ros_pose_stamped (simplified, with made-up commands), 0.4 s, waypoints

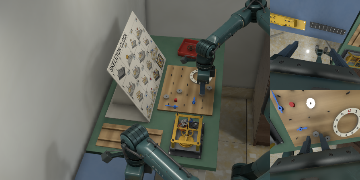R 374 -271 53, 0 0 -100, 5 -100 0, 30. L 515 307 173, 0 0 -100, 0 -100 0, 110. Base. Camera 323 913 1139, 21 -70 -68, -97 -22 -7
right_pose: {position: {x: 0.3740, y: -0.2709, z: 0.0534}, orientation: {x: -1.000, y: -0.026, z: 0.002, w: 0.000}}
right_gripper: {position: 0.0303}
left_pose: {position: {x: 0.5153, y: 0.3067, z: 0.1725}, orientation: {x: 1.000, y: 0.000, z: 0.001, w: 0.000}}
left_gripper: {position: 0.1100}
base: {forward: 0.0000, left: 0.0000, turn_left: 0.000}

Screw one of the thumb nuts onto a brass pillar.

right_pose: {position: {x: 0.3745, y: -0.2749, z: 0.0394}, orientation: {x: -1.000, y: -0.026, z: 0.001, w: -0.001}}
left_pose: {position: {x: 0.5153, y: 0.3068, z: 0.1725}, orientation: {x: 1.000, y: 0.000, z: 0.001, w: 0.000}}
base: {forward: -0.0006, left: 0.0000, turn_left: 0.000}
